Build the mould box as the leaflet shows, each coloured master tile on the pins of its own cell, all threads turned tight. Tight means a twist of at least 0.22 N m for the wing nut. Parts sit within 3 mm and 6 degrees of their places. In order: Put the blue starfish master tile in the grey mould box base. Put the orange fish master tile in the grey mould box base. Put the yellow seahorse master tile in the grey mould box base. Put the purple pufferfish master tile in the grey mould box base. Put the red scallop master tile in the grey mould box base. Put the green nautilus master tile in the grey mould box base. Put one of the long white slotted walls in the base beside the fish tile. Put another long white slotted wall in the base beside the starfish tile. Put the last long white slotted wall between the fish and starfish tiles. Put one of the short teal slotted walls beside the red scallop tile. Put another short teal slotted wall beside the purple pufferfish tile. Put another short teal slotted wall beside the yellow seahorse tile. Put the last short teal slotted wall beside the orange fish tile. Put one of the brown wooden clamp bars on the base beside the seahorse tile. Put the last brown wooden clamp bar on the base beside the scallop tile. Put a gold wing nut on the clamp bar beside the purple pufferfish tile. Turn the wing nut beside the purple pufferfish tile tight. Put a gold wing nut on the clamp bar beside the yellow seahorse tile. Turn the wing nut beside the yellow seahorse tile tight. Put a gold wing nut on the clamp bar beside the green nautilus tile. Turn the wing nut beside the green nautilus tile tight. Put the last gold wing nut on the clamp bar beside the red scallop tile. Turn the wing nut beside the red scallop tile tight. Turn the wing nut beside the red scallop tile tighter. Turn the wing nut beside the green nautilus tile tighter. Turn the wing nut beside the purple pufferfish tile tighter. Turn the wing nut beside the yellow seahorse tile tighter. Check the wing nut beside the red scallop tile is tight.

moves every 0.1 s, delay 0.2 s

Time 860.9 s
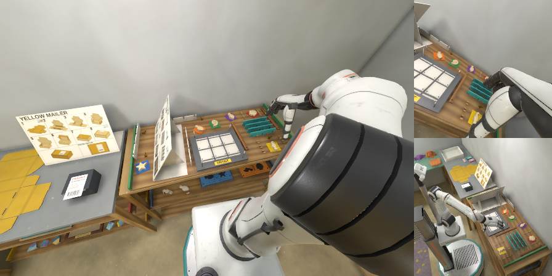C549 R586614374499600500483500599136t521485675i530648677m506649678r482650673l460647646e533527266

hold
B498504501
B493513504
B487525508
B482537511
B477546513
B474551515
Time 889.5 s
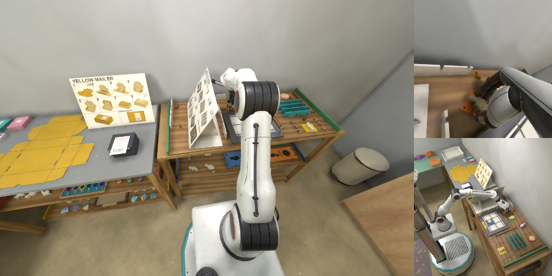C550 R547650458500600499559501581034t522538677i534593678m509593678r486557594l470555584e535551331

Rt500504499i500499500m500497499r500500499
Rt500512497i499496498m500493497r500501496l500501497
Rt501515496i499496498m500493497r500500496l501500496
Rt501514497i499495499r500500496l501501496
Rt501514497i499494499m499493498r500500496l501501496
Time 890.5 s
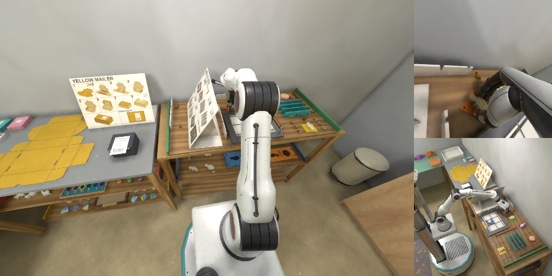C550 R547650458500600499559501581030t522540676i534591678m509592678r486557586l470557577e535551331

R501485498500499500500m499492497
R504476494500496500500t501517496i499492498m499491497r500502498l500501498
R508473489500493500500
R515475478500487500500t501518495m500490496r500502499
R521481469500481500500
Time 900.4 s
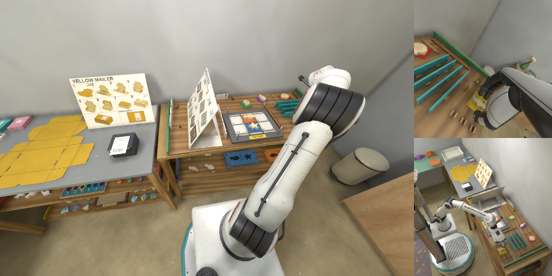C550 R657634411498600501598502522042t522535676i534598678m509599678r486557594l470556585e568546314

R510511498499506498500
R503506498
hold
hold
hold
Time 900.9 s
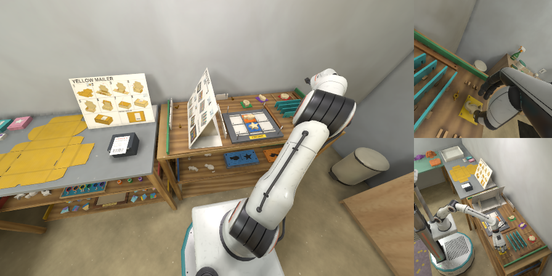C550 R666639409499600500600501507042t522535676i534598678m509599678r486557594l470556585e574553320

hold
hold
hold
R498499500
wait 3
R499499498500504500500t500494500i500506500m500506499
R499499498500508500500t500491500i500509500m500508499
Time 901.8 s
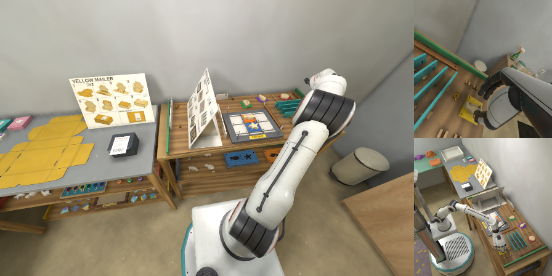C550 R666639410500600499600500507042t522535676i534598678m509599678r486557594l470556585e574553320

R499499499500510500500i500507500m500507500
R499499499500511500500
R498501498500511500500
R498501498500511500500
R499500498500511500500
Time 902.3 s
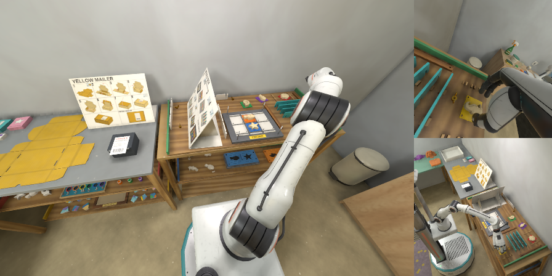C550 R666639409500600500600500492059t521526676i534607678m509607678r486557594l470556585e574556323

R499500499500511501500
R499500499499511501500
R499501498499511500500
R498504498500510500500
R498508499500509500500
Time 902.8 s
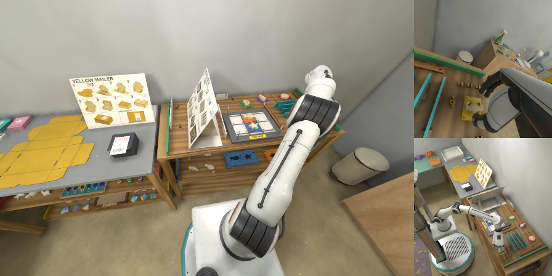C550 R665640409499600500596501471059t521526676i534607678m509607678r486557594l470556585e576562328

R499515499
R499518499499501500500
R500515499
R499511499
hold
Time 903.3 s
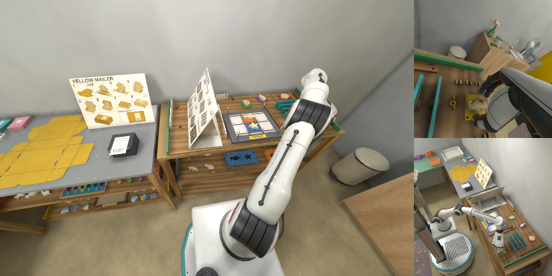C550 R665646409499600500591501459059t521526676i534607678m509607678r486557594l470556585e577567332

R499500499
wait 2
Rt500503500i500498500m500497500
Rt500506500i500495500m500495500
Rm500495500
Rt500504500i500496500m500495500
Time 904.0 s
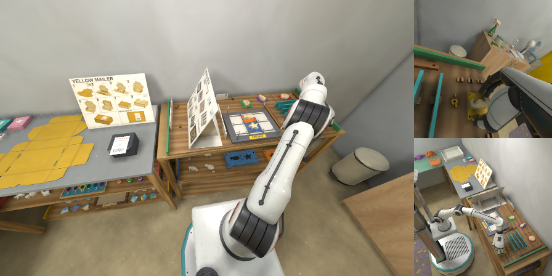C550 R665650409499600500591501459058t522527676i534607678m509606678r486557594l470556585e577568332

Rt500503500i500496500m500495500
Rt500503500i500496500m500495500
Rt500503500i500496500m500495500
Rt500503500i500496500m500495500
Rt500499500i500496500m500500499
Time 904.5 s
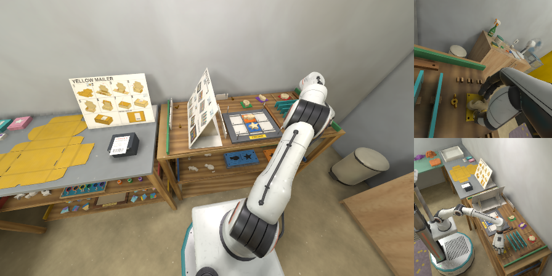C550 R665650409499600500591501459043t522534676i534599678m509598678r486557594l470556585e577568332

Ri500496500m500501499
Ri500496500
Ri500496500
Ri500496500
Ri500496500
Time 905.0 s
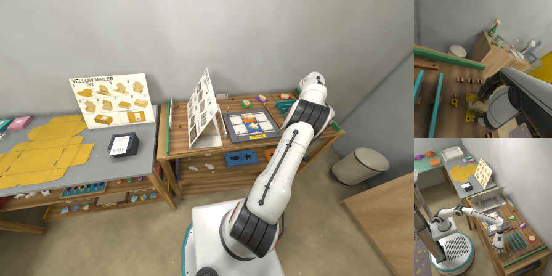C550 R665650409499600500591501459040t522533677i534592678m509597677r486557594l470556585e577568332

Ri500495500
Ri500495500
Ri500495500
Ri500495500
Ri500495500
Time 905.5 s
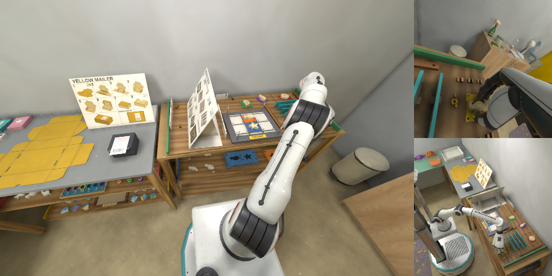C550 R665650409499600500591501459037t522533677i534585678m509597677r486557594l470556585e577568332

Ri500495500
Ri500495500
Rm500501500
Rt500507499i499498499m500498500r500500499l500500499
Rt500512498i499498498m500496499r500500496l501500496
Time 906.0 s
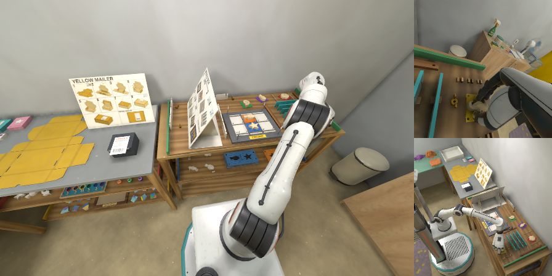C550 R665650409499600500591501459033t522533677i534578678m509597677r486557594l470556585e577568332

Rm500497499
Rt501510498i499494498m500496499r500500496l501501496
Rt502511498i498493498m500494499r500500496l501501496
Rt502513498i498492498r500500496
Rm500494498r499501496l500501497
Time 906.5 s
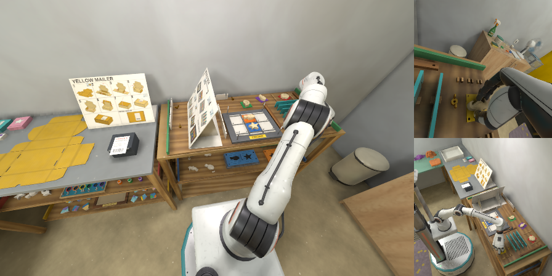C550 R665650409499600500591501459030t521536676i534578678m509597677r486557589l470556580e577568332

R500498499r499501496l500501497
R499491499r500501496l500501497
R498482499500499500500r500501497l500501497
R494471500501493500500t502514497r500502498
R489467501500487500500t502513497r499502498l500501498
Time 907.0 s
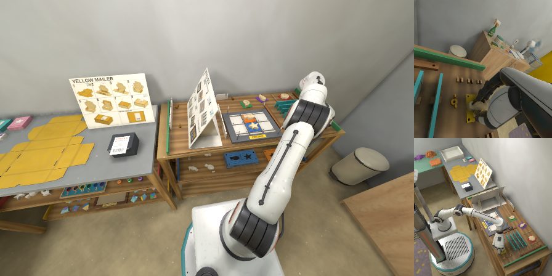C550 R665649409499600499591501459029t521536677i534577678m509596678r486557583l470558575e577568332

R482474503500479500500t503514497
R476486505500471500500t503516497i498491497m499493498r499502499
R473494505501467500500t503518496i498490496m499492497
R472497506501466500500t503519495
R471498506501466500500r500501499
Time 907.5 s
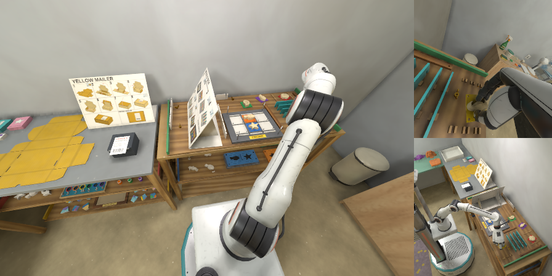C550 R658636410499600499600501490029t521536677i534577678m509596678r486560580l469559572e570553323

R472498506502467500500
R473499505502468501500
R475499504501470501500
R478499504501472501500
R479498505502474501500
